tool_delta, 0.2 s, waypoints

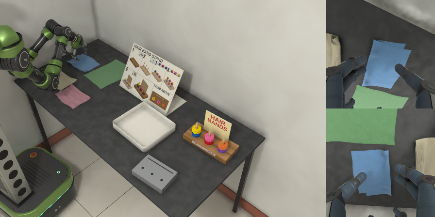R -556 1313 1907, 5 100 7, -65 9 -76, 55, tips 0 -37 146, 12 36 147, -12 36 147. L -651 1314 1991, 4 100 8, 47 -9 88, 55, tips 0 37 146, 12 -35 147, -12 -36 147. Base. Camera 2214, 0 69 73, 100 0 0

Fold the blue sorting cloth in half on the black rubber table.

R502487529496500504501t500500500i500501500m500500500 L495511529504500500501t500500500i500500500m500500500 B500500500
